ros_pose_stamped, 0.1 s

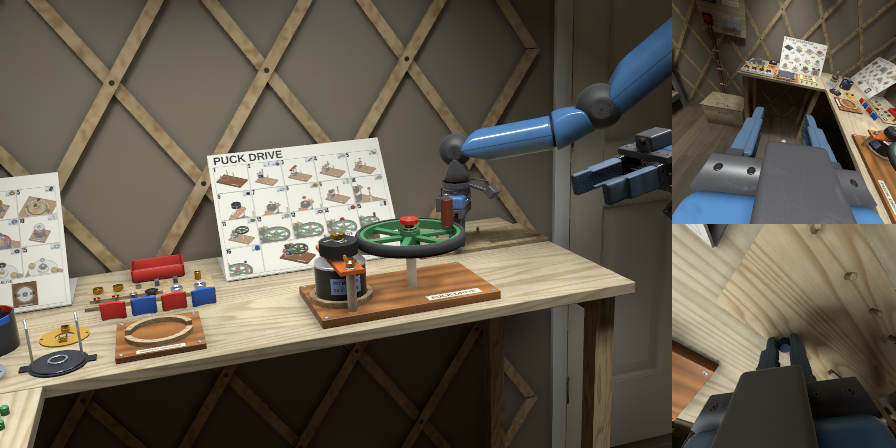R 651 -287 23, 1 0 -100, -25 -97 0, 19. L 482 403 307, 89 41 -20, 42 -91 0, 56. Base. Camera 684 1368 531, 15 -95 -26, -99 -13 -7
right_pose: {position: {x: 0.6509, y: -0.2867, z: 0.0229}, orientation: {x: -0.992, y: 0.127, z: -0.003, w: 0.000}}
right_gripper: {position: 0.0189}
left_pose: {position: {x: 0.4816, y: 0.4028, z: 0.3071}, orientation: {x: -0.757, y: -0.166, z: -0.617, w: 0.138}}
left_gripper: {position: 0.0560}
base: {forward: 0.0000, left: 0.0000, turn_left: 0.000}

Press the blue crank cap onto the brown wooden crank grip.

right_pose: {position: {x: 0.6510, y: -0.2867, z: 0.0225}, orientation: {x: -0.992, y: 0.127, z: -0.002, w: 0.000}}
right_gripper: {position: 0.0000}
left_pose: {position: {x: 0.4819, y: 0.4027, z: 0.3070}, orientation: {x: -0.756, y: -0.166, z: -0.617, w: 0.138}}
base: {forward: 0.0000, left: -0.0001, turn_left: 0.000}
